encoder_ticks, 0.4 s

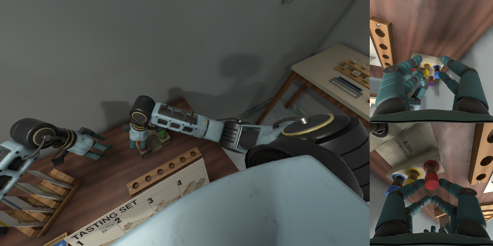R joints 27 16 -45 97 38 -86 -112, 455 -12 888, 12 32 -94, -94 34 0, 24, tips 19 -19 131, 19 21 131, -19 8 127, -19 -9 127. L joints 50 41 -63 102 -112 75 68, 480 102 940, 10 -33 -94, 96 29 0, 34, tips 19 25 131, 19 -25 131, -19 -25 131, -19 24 131. Torso joints 785. Base. Camera 113 -37 1472, 45 -29 -84, -54 -84 0
2356,2232,1537,3151,2484,1072,770,24,19,-19,131,19,21,131,-19,8,127,-19,-9,127,2614,2519,1335,3206,776,2903,2825,34,19,25,131,19,-25,131,-19,-25,131,-19,24,131,785,0,0,2048

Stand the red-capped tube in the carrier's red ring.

2359,2281,1597,3232,2533,1000,762,34,19,-25,132,19,25,131,-19,22,131,-19,-22,131,2614,2518,1335,3206,776,2903,2826,34,19,25,132,19,-25,131,-19,-24,131,-19,24,131,785,0,0,2048
